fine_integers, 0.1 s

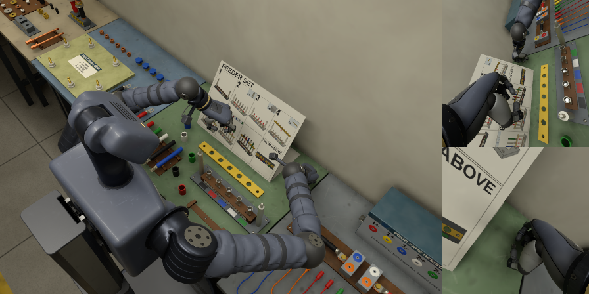R 644 -167 807, 0 0 -100, 100 0 0, 11, tips 18 28 106, 18 65 108, 6 44 74, -10 40 66, -22 39 59. L 483 105 1016, 10 7 -99, -57 82 0, 9, tips 17 -30 106, 18 -64 108, 6 -43 74, -10 -40 66, -22 -39 59. Base. Camera -94 -491 2027, 42 43 -80, 72 -70 0
64396,-16733,80738,22244,22141,-21,1139,1757,2804,10624,1776,6518,10760,633,4368,7432,-988,4043,6585,-2153,3901,5932,48277,10482,101631,-8977,28930,556,931,1731,-2959,10611,1769,-6431,10809,649,-4350,7425,-972,-4041,6600,-2159,-3917,5909,0,0,0

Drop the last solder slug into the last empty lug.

64412,-16733,79820,22248,22127,-6,1143,1751,2799,10624,1775,6524,10755,630,4385,7391,-996,4048,6554,-2075,3894,5953,48271,10481,101638,-8977,28929,557,983,1719,-2954,10611,1766,-6470,10734,568,-4362,7445,-973,-4045,6615,-2141,-3917,5912,-1,0,2
